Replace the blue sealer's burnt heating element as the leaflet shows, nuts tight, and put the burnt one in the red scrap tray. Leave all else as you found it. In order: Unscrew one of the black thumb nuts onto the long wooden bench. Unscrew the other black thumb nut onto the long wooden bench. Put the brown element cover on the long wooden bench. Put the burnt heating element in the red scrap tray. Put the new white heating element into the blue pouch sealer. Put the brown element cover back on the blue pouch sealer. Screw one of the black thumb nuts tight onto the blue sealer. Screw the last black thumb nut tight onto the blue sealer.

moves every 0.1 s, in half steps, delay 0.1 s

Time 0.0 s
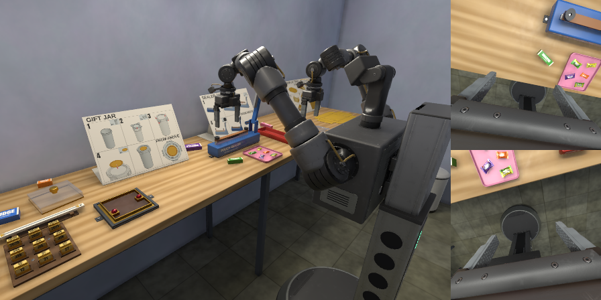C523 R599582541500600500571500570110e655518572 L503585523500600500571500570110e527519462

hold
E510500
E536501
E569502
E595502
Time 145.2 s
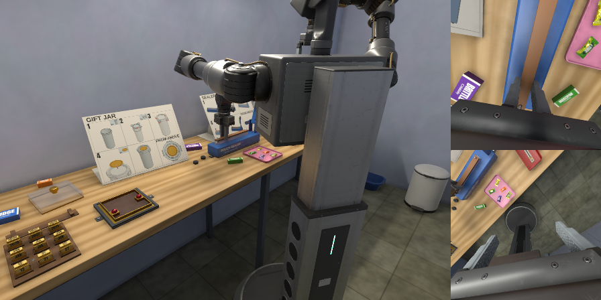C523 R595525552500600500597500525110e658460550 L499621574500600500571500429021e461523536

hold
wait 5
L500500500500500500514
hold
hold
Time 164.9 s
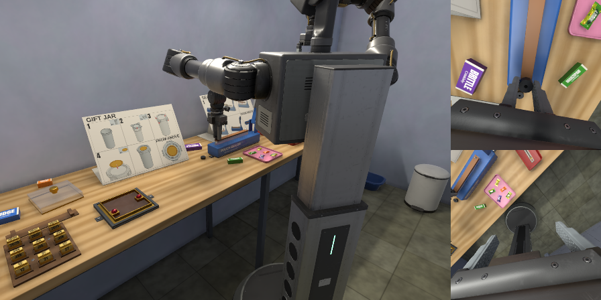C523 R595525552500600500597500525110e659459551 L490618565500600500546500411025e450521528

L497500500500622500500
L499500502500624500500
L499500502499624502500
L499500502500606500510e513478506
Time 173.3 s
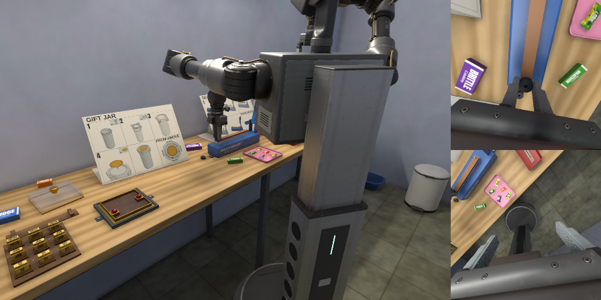C523 R595525552500600500597500525110e659460550 L490618565500600500546500411025e450521529

L500500500499624502500
L500500500499624502500
L500498500500624500500e511476505
L500498500500606500510
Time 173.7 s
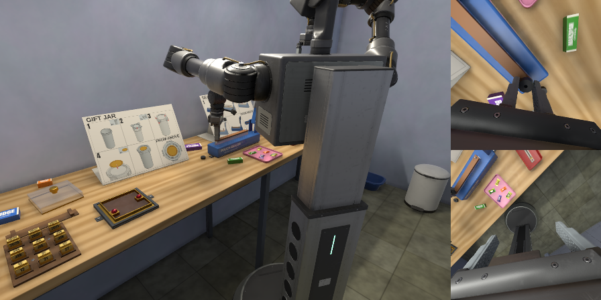C523 R595525552500600500597500525110e658460550 L490618565500600500464500407025e452517529

L500498500500528500509
L500498500500444500500
L500500500500390500500
L498500499500378500500e494518498
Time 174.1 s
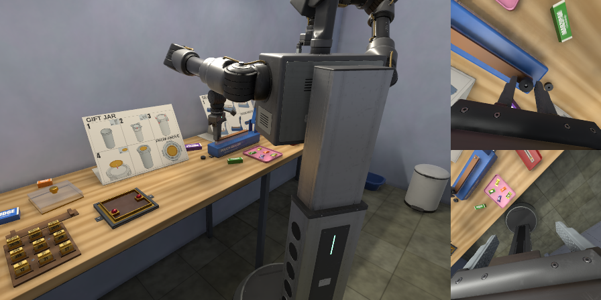C523 R595525552500600500597500525110e658460550 L490618565500600500480500402034e451518529

L498500499500378500500
L499500502500378500500
L500502500500378500500e498518499
L500500500500378500500
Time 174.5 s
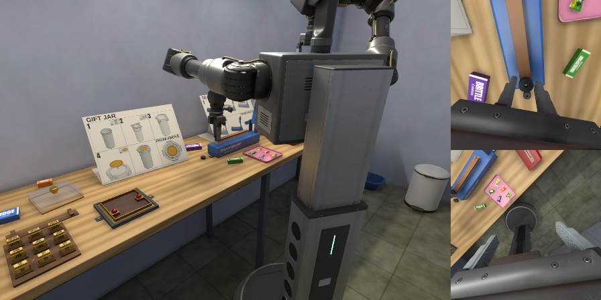C523 R595525552500600500597500525110e659460550 L490618566500600500559500419034e450522528

L501500498500378500500
L501498498500392500466
L500500500500468500500e502504501
L500500500500556500500
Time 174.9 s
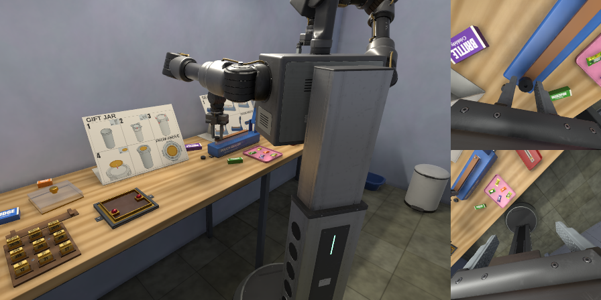C523 R595525552500600500597500525110e658460550 L490618565500600500595500469030e449524528

L500500500500610500500
L500500500500624500500e507478505
L500500500500622500500
L500500500500622500500
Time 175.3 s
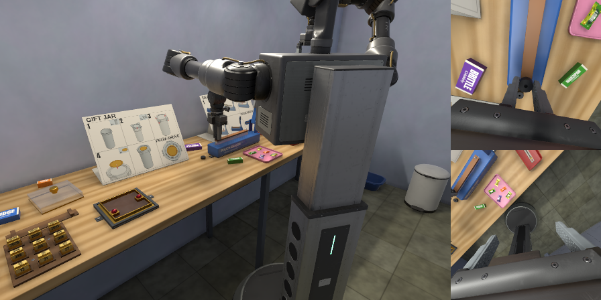C523 R595525552500600500597500525110e659459551 L490618565500600500546500411026e450521529

L500500500500622500500
L500500500500622500500e509478504
L500500500500622500500
L500500500499608502510
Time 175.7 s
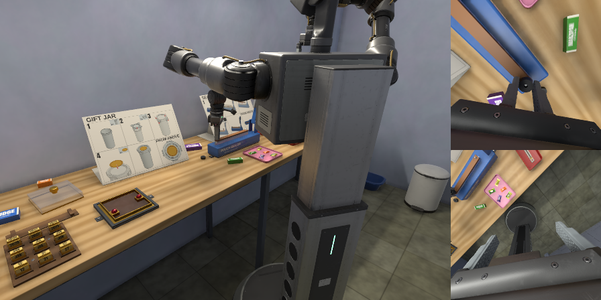C523 R595525552500600500597500525110e659460551 L490618565500600500465500406026e452517529

L500500500499532502508
L500500500500446500500
L498500499500390500500e489514495
L498500499500376500500
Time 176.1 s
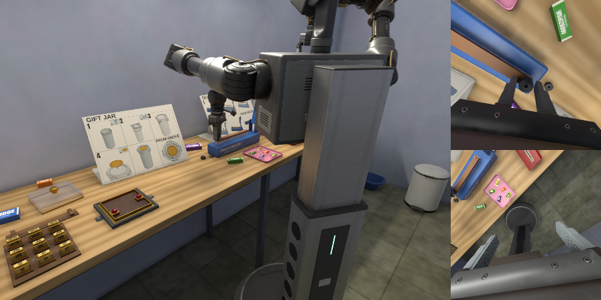C523 R595525552500600500597500525110e659460551 L490618565500600500479500402034e451518529

L499498502500376500500
L500500500500378500500e495516497
L500500500502378501500
L501500498500376500500
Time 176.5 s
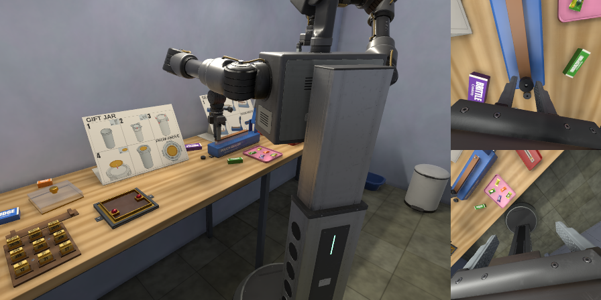C523 R595525552500600500597500525110e659460550 L490618565500600500559500419034e450521529

L500498500500376500500
L500500500500392500466e500514500
L500500500500470500500
L500500500500556500500
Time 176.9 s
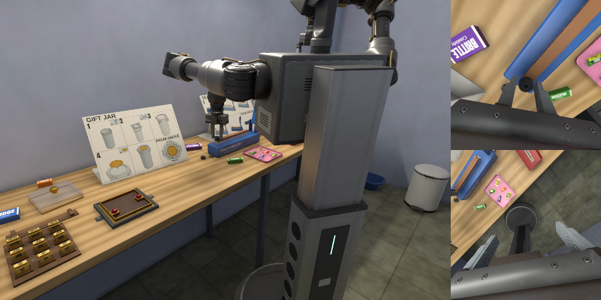C523 R595525552500600500597500525110e659460550 L490618565500600500595500469029e449524528

L500500500500610500500e505482503
L500500500500624500500
L500500500500624500500
L500500500500624500500
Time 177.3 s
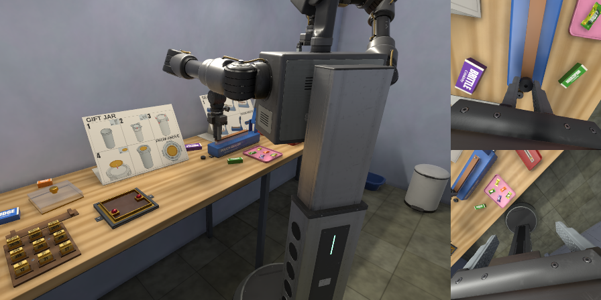C523 R595525552500600500597500525110e659459551 L490618565500600500546500411025e450521529

L500500500500624500500e509478504
L500500500500622500500
L500500500500624500500
L500500500500614500500
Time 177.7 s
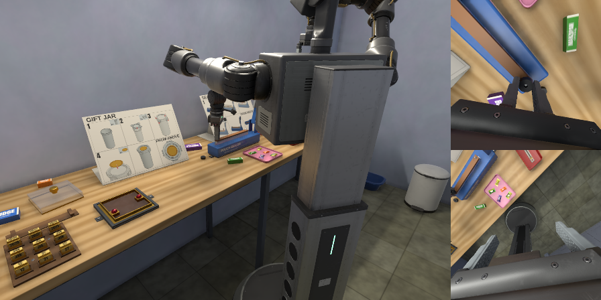C523 R595525552500600500597500525110e659460550 L490618565500600500464500407025e452517529

L500500500500576500500
hold
hold
hold
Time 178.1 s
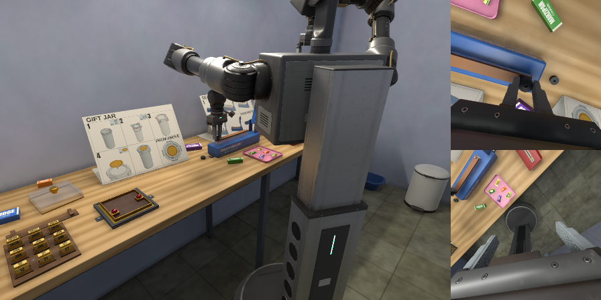C523 R595525552500600500597500525110e658460550 L490618565500600500436500423025e452516529

L500500500500454500510e502500501
L500500500500408500509
L500500500500382500500
L500500500500378500500
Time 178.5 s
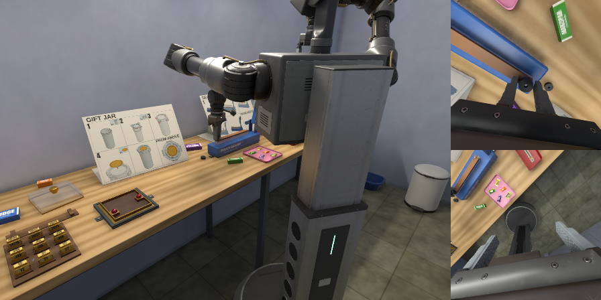C523 R595525552500600500597500525110e658460550 L490618565500600500479500402034e451518529

L498500499500376500500e497516498
L500500500500378500500
L500500500500378500500
L500500500500376500500
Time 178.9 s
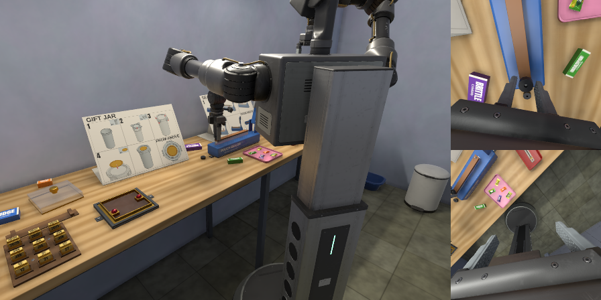C523 R595525552500600500597500525110e658460550 L490618565500600500559500419034e450522528

L500500500500376500500e494514498
L500502500500392500466
L500500500500470500500
L501502498500558500500
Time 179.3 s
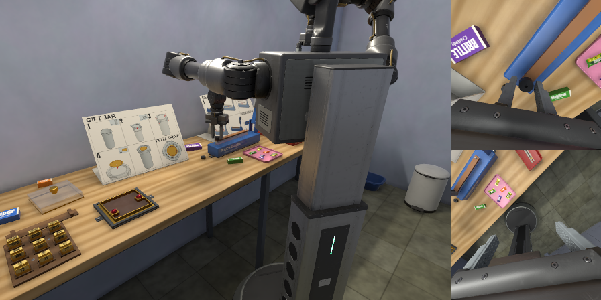C523 R595525552500600500597500525110e659459551 L490618565500600500595500469034e449524528

L500498500500610500500
L500498500500622500500e511478505
L500498500500624500500
L500498500500624500500
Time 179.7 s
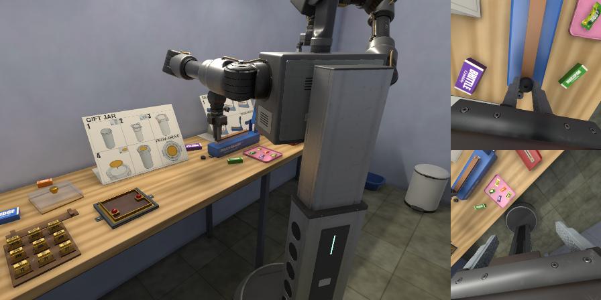C523 R595525552500600500597500525110e659460550 L490618565500600500546500411024e450521529

L500498500499622502500
L500498500500624500500e508478506
L500498500500624500500
L500498500500608500510
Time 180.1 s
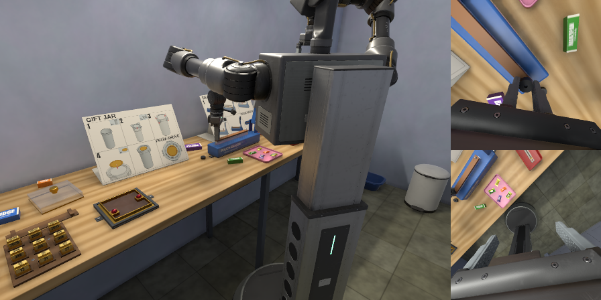C523 R595525552500600500597500525110e658459551 L490618565500600500465500406024e452518529

L500498500500530500500
L500498500500444500500e498506499
L498500499500392500500
L500500500500378500500
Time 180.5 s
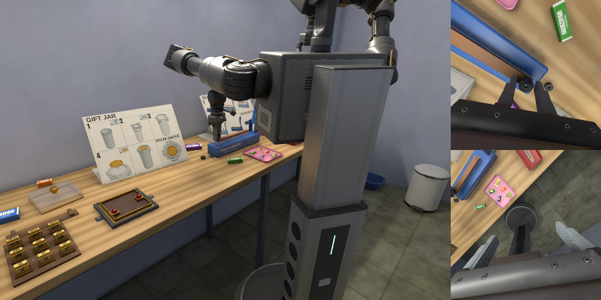C523 R595525552500600500597500525110e659460551 L490618565500600500479500402034e451518529

L500500500499376502500e494516498
L500500500499376502500
L500500500500378500500
L501500498500378500500e493518495
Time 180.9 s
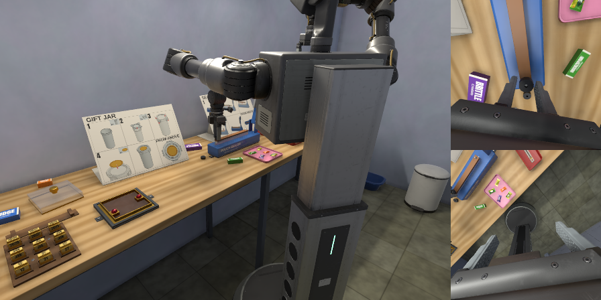C523 R595525552500600500597500525110e659459551 L490618565500600500559500420034e450522529

L500500500502378501500
L500500500502392501466
L500500500500470500500e500502500
L501500498498558499500
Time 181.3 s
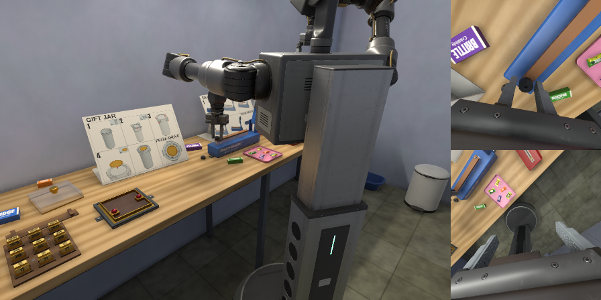C523 R595525552500600500597500525110e659460551 L490618565500600500595500469026e449525528

L500498500500610500500
L500498500500622500500e505480503
L500498500500622500500
L500498500500622500500
